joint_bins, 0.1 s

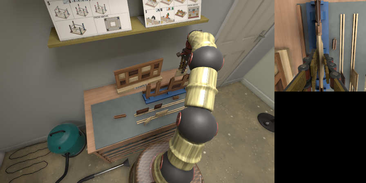R joints 38 27 30 53 -1 71 55, 589 -447 292, -3 0 -100, -100 4 3, 13. Torso joints 260. Camera 48 159 945, 57 -22 -79, -36 -93 0

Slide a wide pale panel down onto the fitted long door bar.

128 128 129 129 128 126 128 14 128
